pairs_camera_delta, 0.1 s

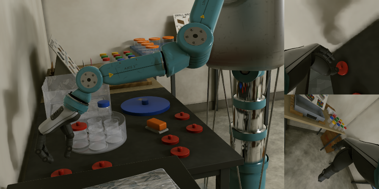R 382 -265 1793, 6 95 31, -83 -12 55, 96, tips 15 -12 123, 21 106 124, 4 106 125. L -221 160 842, 6 95 30, 93 -17 33, 27, tips 15 -26 125, 24 -68 126, 6 -68 125. Base. Camera 1262, -6 -95 -31

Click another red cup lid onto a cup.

R: position x=+0 y=+0 z=+0 | L: position x=+1 y=+28 z=+10 grip=-11 thumb thumb_x=+0 thumb_y=-6 thumb_z=+0 index index_x=+0 index_y=+7 index_z=+0 middle middle_x=+0 middle_y=+4 middle_z=+1
